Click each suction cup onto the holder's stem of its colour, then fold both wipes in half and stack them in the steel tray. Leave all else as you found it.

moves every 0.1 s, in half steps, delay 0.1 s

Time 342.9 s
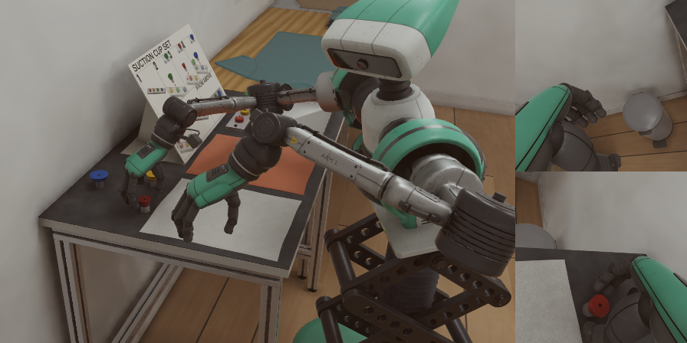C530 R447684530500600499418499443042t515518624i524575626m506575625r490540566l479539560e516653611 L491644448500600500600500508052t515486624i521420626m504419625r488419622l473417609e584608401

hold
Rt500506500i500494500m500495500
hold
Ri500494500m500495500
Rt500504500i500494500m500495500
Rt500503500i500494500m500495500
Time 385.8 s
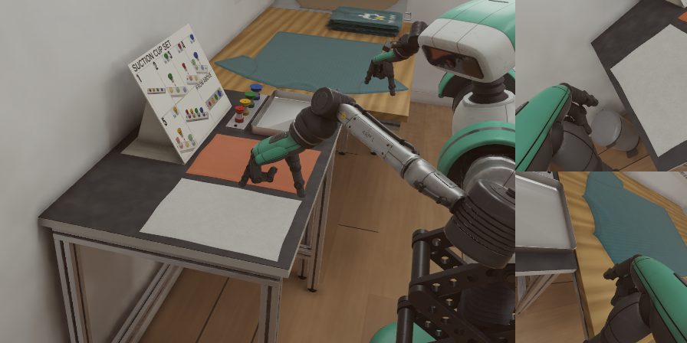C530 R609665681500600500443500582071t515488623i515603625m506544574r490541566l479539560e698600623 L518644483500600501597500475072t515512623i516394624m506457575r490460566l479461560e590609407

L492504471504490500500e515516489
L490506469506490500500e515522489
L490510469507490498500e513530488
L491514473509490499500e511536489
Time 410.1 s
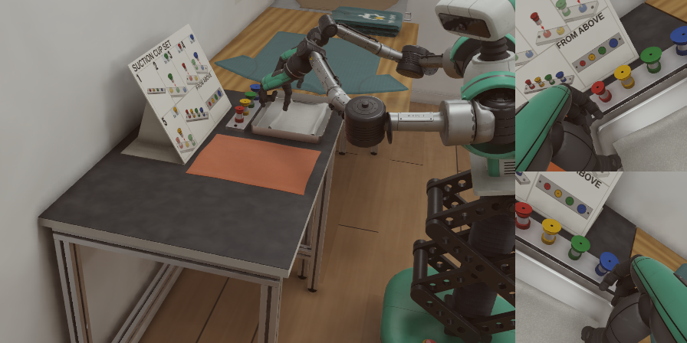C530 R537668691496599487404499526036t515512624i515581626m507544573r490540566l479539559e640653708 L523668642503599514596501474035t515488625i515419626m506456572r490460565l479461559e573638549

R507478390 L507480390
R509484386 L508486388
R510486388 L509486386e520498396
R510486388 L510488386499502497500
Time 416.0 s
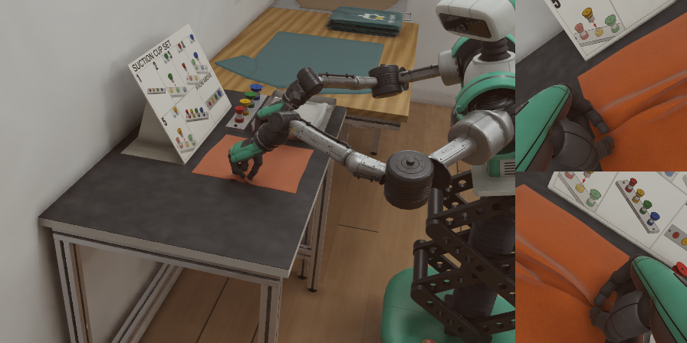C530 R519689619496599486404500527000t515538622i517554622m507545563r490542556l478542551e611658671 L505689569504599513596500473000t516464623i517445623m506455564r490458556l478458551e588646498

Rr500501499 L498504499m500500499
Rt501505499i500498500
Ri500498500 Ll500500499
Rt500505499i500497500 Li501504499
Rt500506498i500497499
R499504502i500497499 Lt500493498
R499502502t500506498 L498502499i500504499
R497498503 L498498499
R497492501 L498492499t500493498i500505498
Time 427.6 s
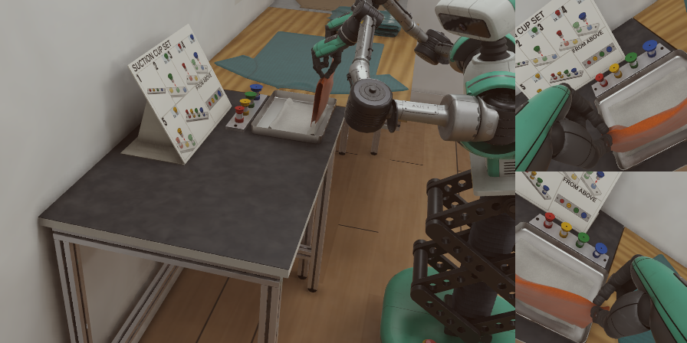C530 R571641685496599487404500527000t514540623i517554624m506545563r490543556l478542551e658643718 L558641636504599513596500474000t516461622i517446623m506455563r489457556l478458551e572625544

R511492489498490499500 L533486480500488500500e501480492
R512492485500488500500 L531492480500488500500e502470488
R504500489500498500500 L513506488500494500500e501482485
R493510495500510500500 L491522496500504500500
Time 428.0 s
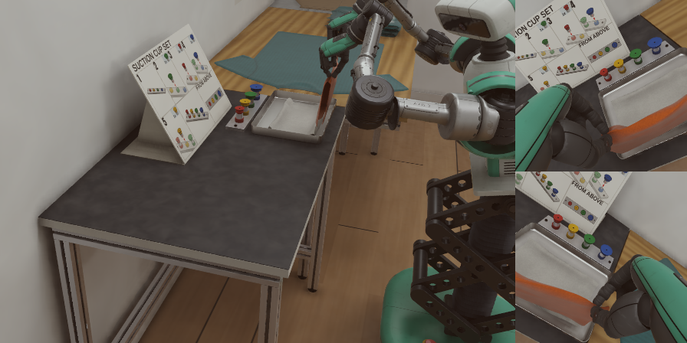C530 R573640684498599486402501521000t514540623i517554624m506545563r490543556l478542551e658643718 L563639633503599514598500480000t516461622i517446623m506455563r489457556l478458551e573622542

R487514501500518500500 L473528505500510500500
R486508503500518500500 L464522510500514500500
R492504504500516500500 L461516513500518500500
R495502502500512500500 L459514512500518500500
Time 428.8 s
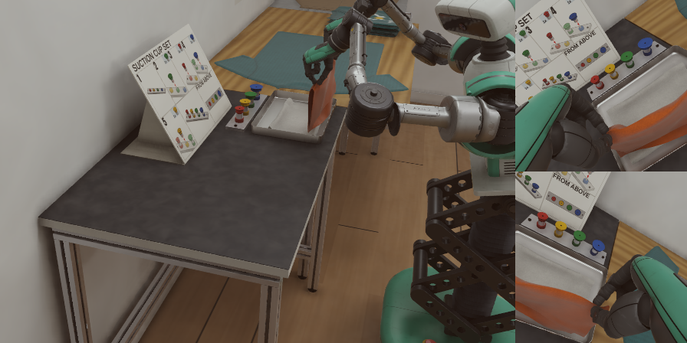C530 R570642684496599486407501536000t514540623i517554624m506545563r490543556l478542551e655644717 L552647636505599513594500465000t516461622i517446623m506455563r489457556l478458551e572626540

hold
hold
hold
hold
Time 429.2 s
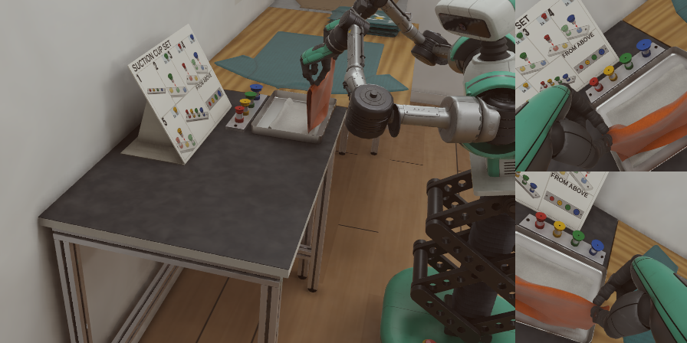C530 R570642684495599486407501537000t514540623i517554624m506545563r490543556l478542551e655644717 L551647636505599513593500463000t516461622i517446623m506455563r489457556l478458551e572627539

hold
hold
hold
hold
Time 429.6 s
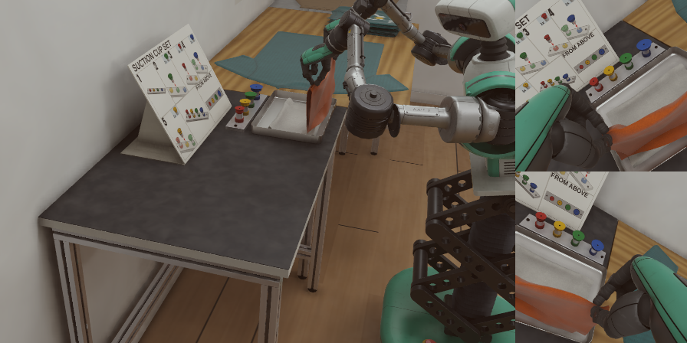C530 R570642684496599486407501537000t514540623i517554624m506545563r490543556l478542551e655644717 L551647636505599513593500463000t516461622i517446623m506455563r489457556l478458551e572627539

hold
hold
hold
hold
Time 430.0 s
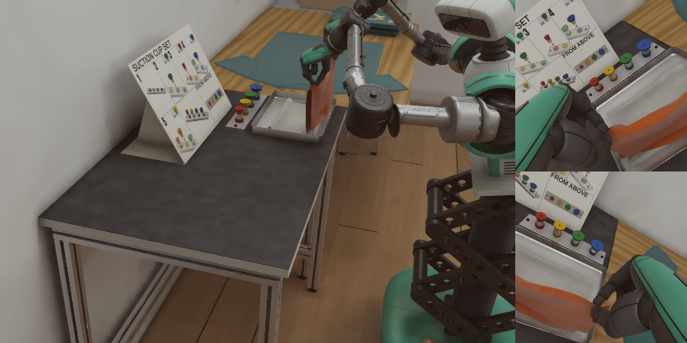C530 R570642684496599486407501537000t514540623i517554624m506545563r490543556l478542551e655644717 L551647636505599513593500463000t516461622i517446623m506455563r489457556l478458551e572627539

hold
hold
hold
hold
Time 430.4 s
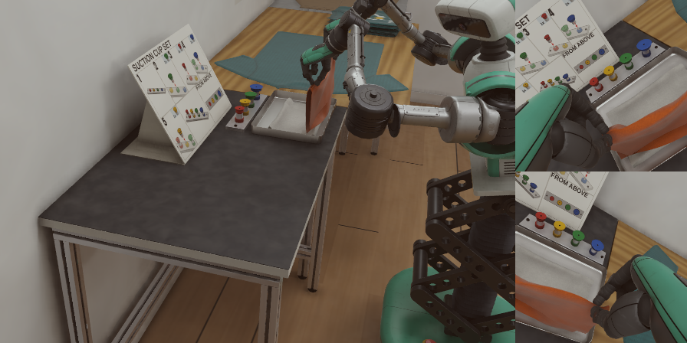C530 R570642684496599486407501537000t514540623i517554624m506545563r490543556l478542551e655644717 L551647636505599513593500463000t516461622i517446623m506455563r489457556l478458551e572627539

hold
R488504504502488501500 L503498499500496500500
R473510509502476501500 L507498498500490500500
R468514511500474500500 L511498498499480502500
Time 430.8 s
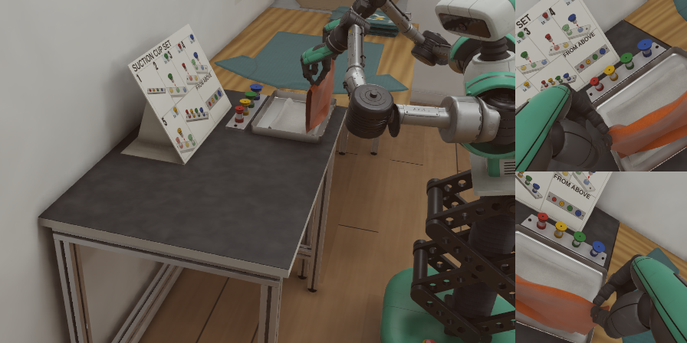C530 R568643684496599487405500532000t514540623i517554624m506545563r490543556l478542551e655644717 L551647636505599514594500465000t516461622i517446623m506455563r489457556l478458551e572627539

R471514508499476502500 L515500499499472502500
R476518508499478502500 L520500499500470500500
R478522507499478502500 L522502500500472500500e500488522
R488524504500484500500 L522508498
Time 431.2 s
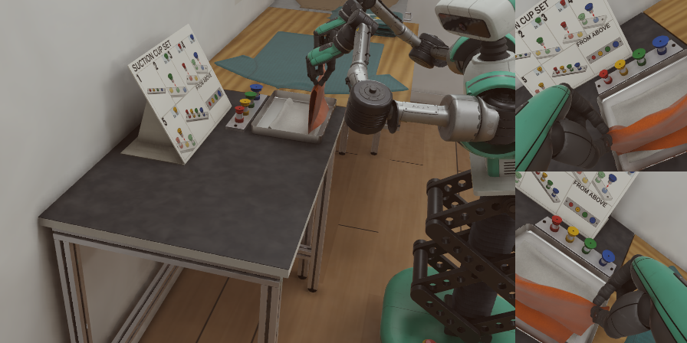C530 R563646686498599486401500515000t514540623i517554624m506545563r490543556l478542551e653646716 L554647636502599514598501483000t516461622i517446623m506455563r489457556l478458551e572626543

R500524500 L520514499498500499500
R520518497502506501500 L514512497498510499500
R537512492501516503500 L508510496500514500500
R542508490499520502500 L503506497500512500500
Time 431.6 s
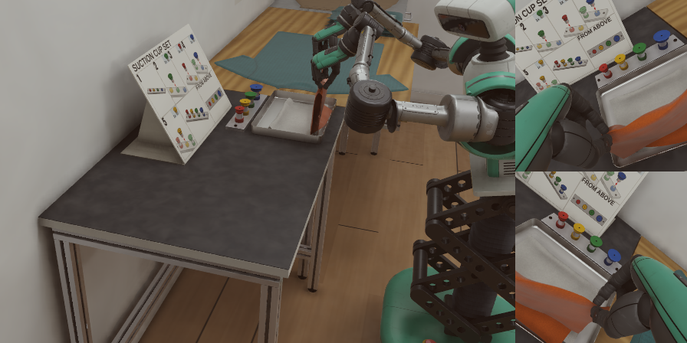C530 R564651686498599487401500513000t514540623i517554624m506545563r490543556l478542551e655648716 L558649636502599514599501483000t516461622i517446623m506455563r489457556l478458551e572626543

R537506492500518500500 L501504498500510500500
R521504495 L501502498
hold
hold
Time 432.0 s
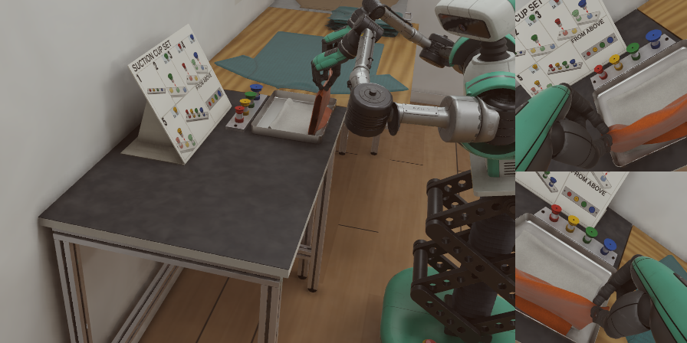C530 R570652685496599487403499523000t514540623i517554624m506545563r490543556l478542551e663646718 L558650635502599513597501478000t516461622i517446623m506455563r489457556l478458551e572627541

hold
hold
hold
hold
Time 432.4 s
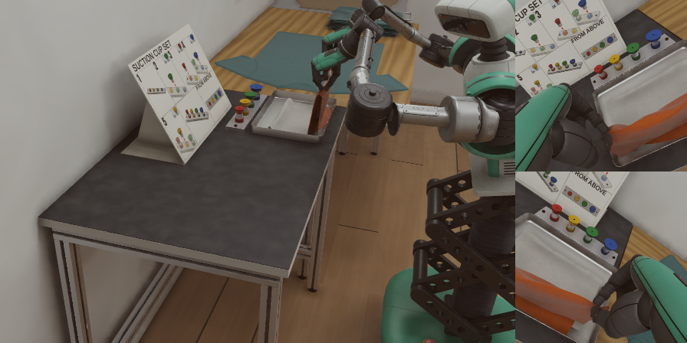C530 R570652685497599487403500523000t514540623i517554624m506545563r490543556l478542551e662646718 L558650635502599514597501478000t516461622i517446623m506455563r489457556l478458551e572627541

hold
hold
hold
hold
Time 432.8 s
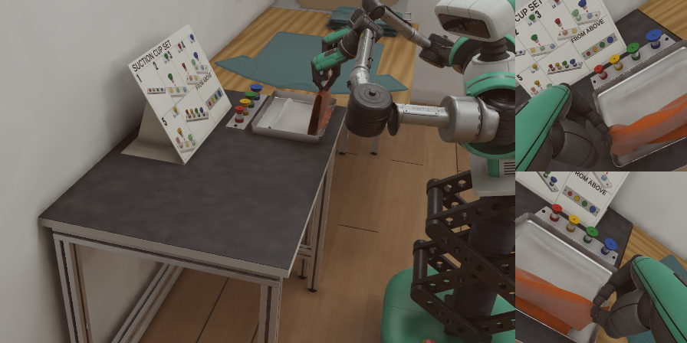C530 R570652685497599487403500523000t514540623i517554624m506545563r490543556l478542551e662646718 L558650635502599514597501478000t516461622i517446623m506455563r489457556l478458551e572627541

hold
hold
hold
hold
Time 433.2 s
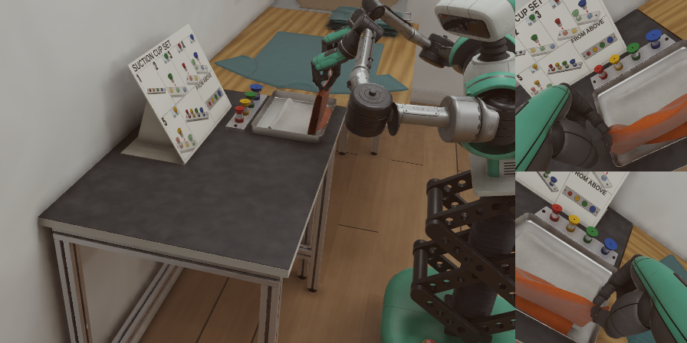C530 R570652685497599487403500523000t514540623i517554624m506545563r490543556l478542551e662646718 L558650635502599514597501478000t516461622i517446623m506455563r489457556l478458551e572627541

hold
hold
hold
hold
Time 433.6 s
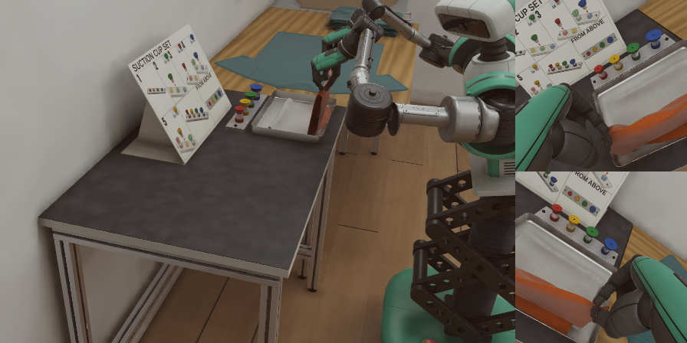C530 R570652685497599487403500523000t514540623i517554624m506545563r490543556l478542551e662646718 L558650635502599514597501478000t516461622i517446623m506455563r489457556l478458551e572627541

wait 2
R488508504498502499500 L488508504500502500500
R474518507 L473518509501502498500
R460530511 L457530512501504498500
R455536511500504500500 L448538513
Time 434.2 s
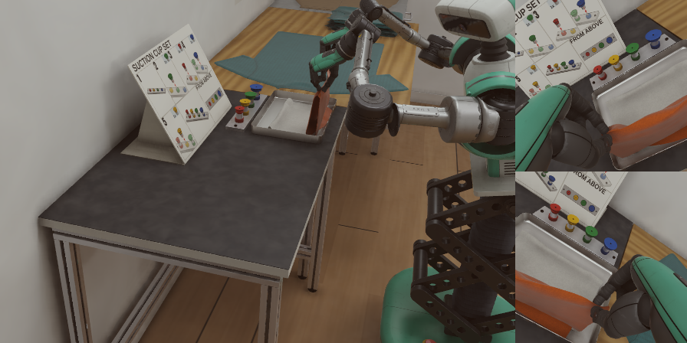C530 R567654686497599486403500524000t514540623i517554624m506545563r490543556l478542551e661647717 L556652636503599514597500477000t516461622i517446623m506455563r489457556l478458551e572628541

R455540511500506500500 L446544514500504500500
R457542512500506500500 L448544515500506500500e500516504
R457544512502504501500 L450544513e500514504
R457546512502504501500 L450548513501504503500e502516507
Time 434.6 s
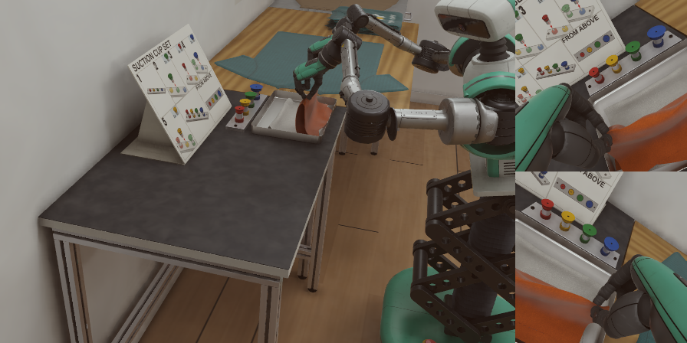C530 R558662688497599486404501526000t514540623i517554624m506545563r490543556l478542551e655651715 L545660639505599513596499474000t516461622i517446623m506455563r489457556l478458551e572632542

R458546510501506503500 L450550513502504501500
R458546510 L450548513502504501500
R460546511500504500500 L452550514502504501500
R460544511500504500500 L452548514501504503500
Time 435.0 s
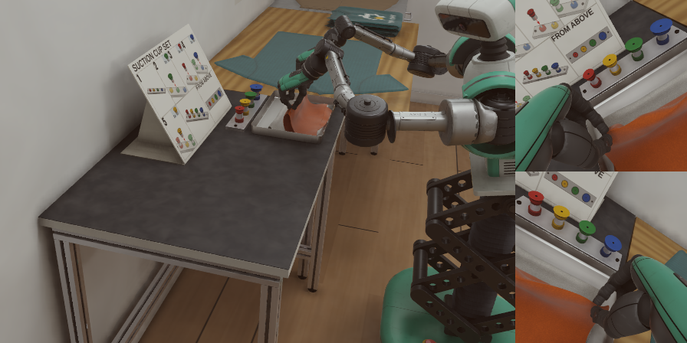C530 R549671690496599486404500529000t514540623i517554624m506545563r490543556l478542551e651655712 L535670642505599513596499471000t516461622i517446623m506455563r489457556l478458551e573635545

R460542511 L452548514499504502500
R464542510502504501500 L455544513499504502500
R471534508502504501500 L462538509
R478524507 L472528507502502501500
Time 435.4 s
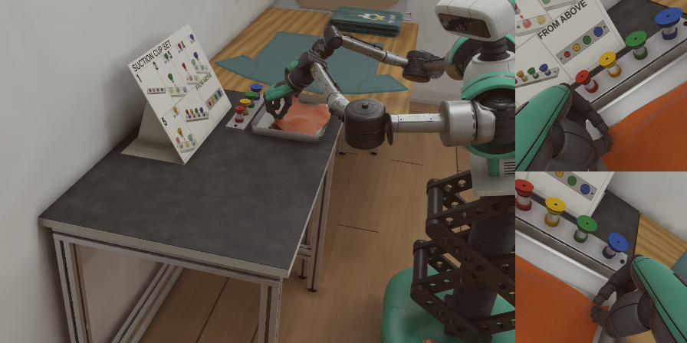C530 R541680693497599486405501531000t514540623i517554624m506545563r490543556l478542551e646658709 L525680644505599513595499468000t516461622i517446623m506455563r489457556l478458551e573639549

R489512502 L486514503
R496504500 L495504502
hold
hold
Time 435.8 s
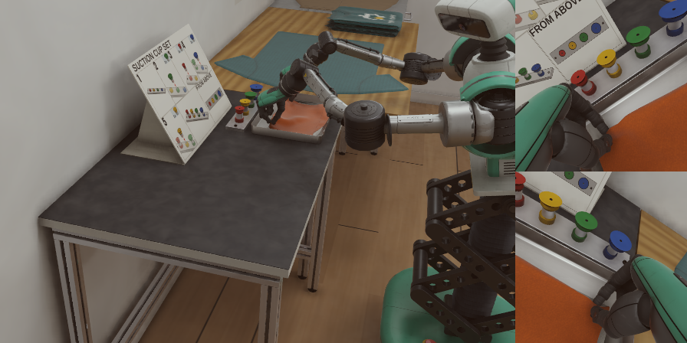C530 R538683694496599487406501533000t514540623i517554624m506545563r490543556l478542551e644659707 L522683645505599513594500467000t516461622i517446623m506455563r489457556l478458551e574641551

hold
hold
hold
R500496500
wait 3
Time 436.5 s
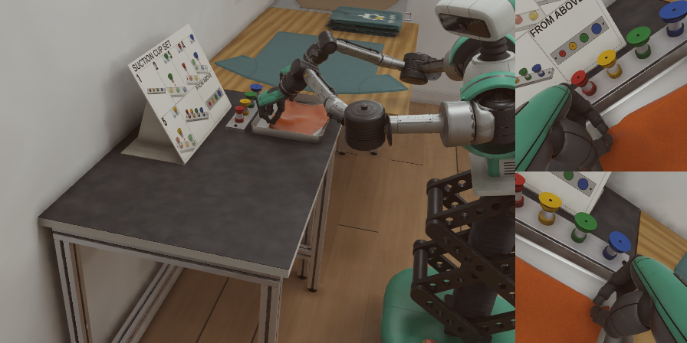C530 R538683694496599487406500533000t514540623i517554624m506545563r490543556l478542551e644659707 L521683645505599513594500467000t516461622i517446623m506455563r489457556l478458551e574641551

R498498499 L500498500
R498492499t502503499i501498499m500500501r500500501l500499501 L500492500t500499500i500501500m500500502r500500501l501501501
R498474499t501488501i499512501m500499505r500499502 L500474500t500512502i499488502r501501504l501502504
R502450501t501475502i499525502m500499510r500498506l501497505e492480505 L501450498t499524502i498476502m500501506r501502508l501501505e496472499
R508420501t500474501i498526501m500499506l501498506e490468509 L506420496t500525502i499475502m500501509r500501505l500501505
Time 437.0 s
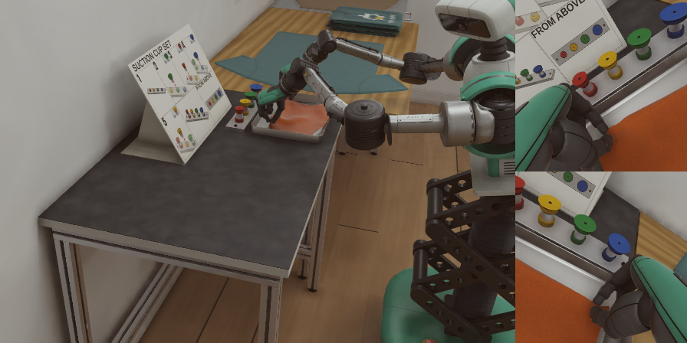C530 R538681694496599487406500533000t515538623i517556624m507544564r490542557l478541552e643659707 L521682646505599513594500467000t516463623i516443624m506455564r490458558l478459552e574640551

R518398503l501499505 L514398490
R542394503m500500503r500500502l500500503 L537396475t500507500i500494500m500500505r500500502
R568404506r500500502 L554404458r500500502l500500502
R586416511r500500502l500500502 L569416447r500500502
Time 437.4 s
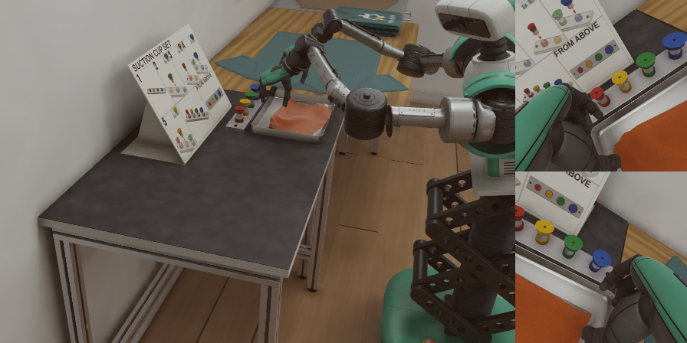C530 R542663694496599487405500533035t515513624i515582625m507543571r490541563l479539558e642652709 L525664643505599514594500467035t515487625i515418626m506456573r490459563l478460557e573632549

R590424510r500500502 L572424446e498468444
R576440509498500499500r500500502 L562440455r500501501l501500501
R555456506 L545456466
R531476503 L524476481
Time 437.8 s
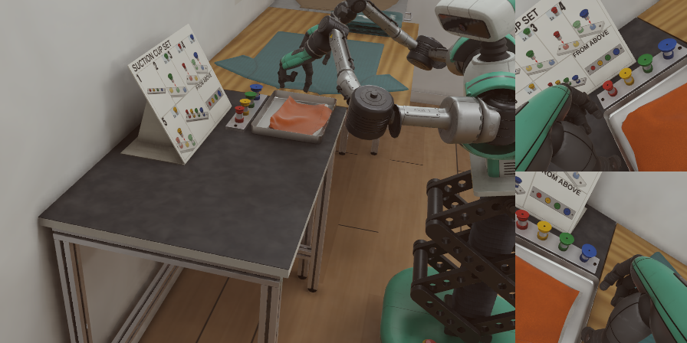C530 R558648696495599487406499533036t515512624i515582625m507543574r490541565l478539560e652647715 L538649633504599514594501467036t515488625i515418626m506456574r490459565l478460559e572627537

Ll500501501
hold
hold
R500500500
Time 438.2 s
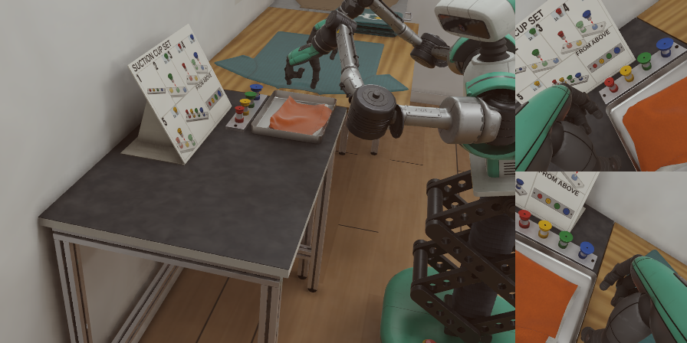C530 R562645696495599486406500533036t515512624i515582625m507543574r490541566l478539560e655646716 L541646631505599514594500467036t515488625i515418626m506456574r490460566l478461560e572626535

hold
hold
hold
hold
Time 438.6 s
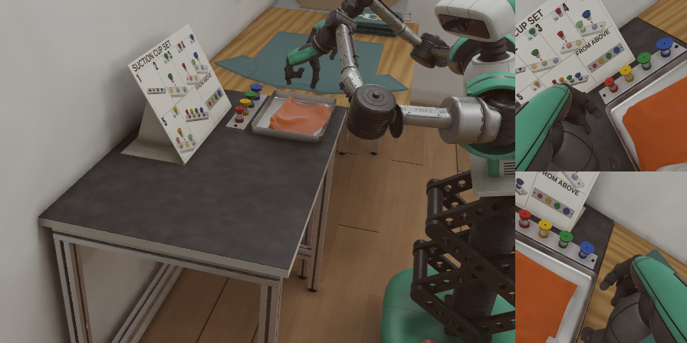C530 R562645696496599486406500533036t515512624i515582625m507543574r490541566l478539560e654646716 L541646631505599513594500467036t515488625i515418626m506456574r490460566l478461560e572626536

hold
hold
hold
hold
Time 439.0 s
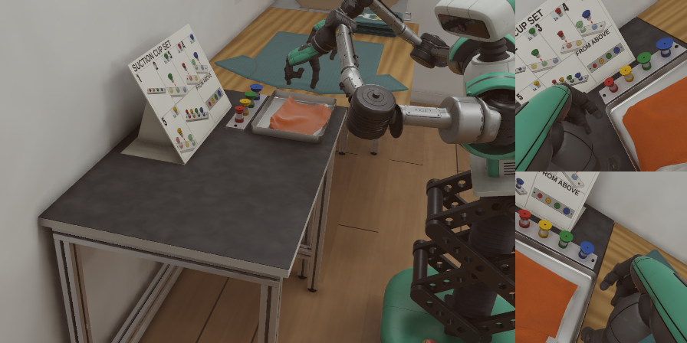C530 R562646696496599486406500533036t515512624i515582625m507543574r490541566l478539560e654646716 L541646631505599513594500467036t515488625i515418626m506456574r490460566l478461560e572626536

done
